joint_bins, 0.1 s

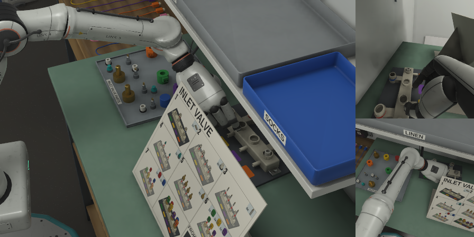R joints -9 23 90 -72 66 117, 773 -45 84, 50 -1 -86, 3 -100 3, 26, tips 21 34 177, 21 99 178, 9 62 105, -14 57 91, -30 55 84. Torso joints 320. Base. Camera 407 -1131 1130, 14 72 -68, 98 -22 -3

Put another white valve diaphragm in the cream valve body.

122 118 143 126 123 132 47 128 128 128 128 128 128 128 128 128 128 128 128 128 128 129 128 128 128 128
